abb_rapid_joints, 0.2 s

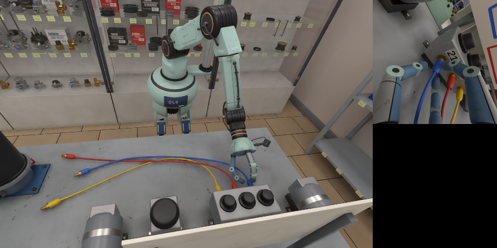R joints -21 46 102 31 -44 45, 668 180 912, 90 -1 -43, 19 -88 43, 31, tips 0 -24 146, 19 11 147, -20 13 147. Torso joints 278. Base. Camera 953 -137 1480, -71 17 -68, 17 98 7
MoveAbsJ [-21.1,45.8,102.2,31.2,-43.6,44.9], vmax, fine, tool0;
g_MoveTo 30.8;
Set_thumb [0.0,-23.6,145.9];
Set_index [19.4,11.1,146.7];
Set_middle [-20.2,13.4,146.7];
Set_torso [277.5];
Set_base [0.0,0.0,0.0];

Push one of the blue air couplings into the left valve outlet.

MoveAbsJ [-20.7,46.1,103.1,28.1,-45.2,47.1], vmax, fine, tool0;
g_MoveTo 28.5;
Set_thumb [0.0,-22.2,146.0];
Set_index [20.1,11.6,146.7];
Set_middle [-18.8,11.0,146.9];
Set_base [0.2,0.0,0.0];
